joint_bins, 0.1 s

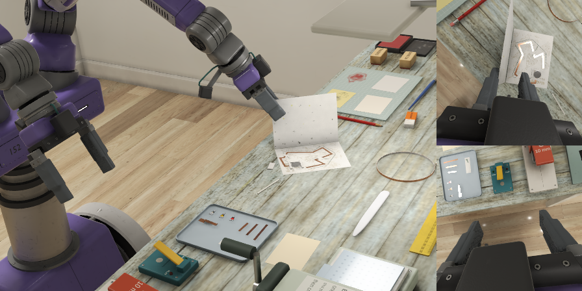R joints 5 21 -6 106 -27 19 6, 550 -289 152, 53 0 -85, 1 -100 0, 94. L joints -32 61 -42 73 -15 35 59, 660 164 98, 44 33 -84, 61 -80 0, 34. Torso joints 111. Camera 1311 -965 731, -51 71 -48, 84 54 -9

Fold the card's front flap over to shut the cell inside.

128 128 128 128 128 128 128 255 128 128 128 128 128 128 128 1 128
